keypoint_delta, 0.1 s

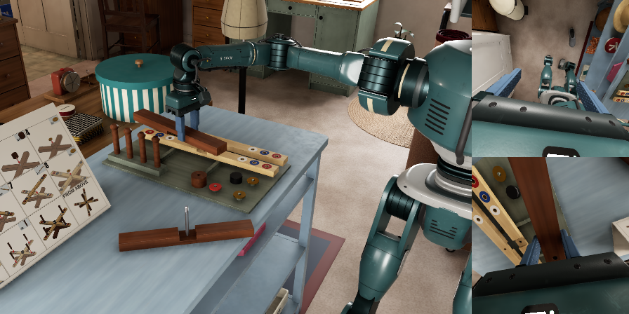R -115 592 1149, 0 100 0, -64 0 -77, 39. L 520 340 664, 0 100 0, -82 0 57, 110. Base. Camera 1604, 1 50 87, 100 -2 0

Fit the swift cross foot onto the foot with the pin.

R499501448498500487502500511 L500500500 B500500500
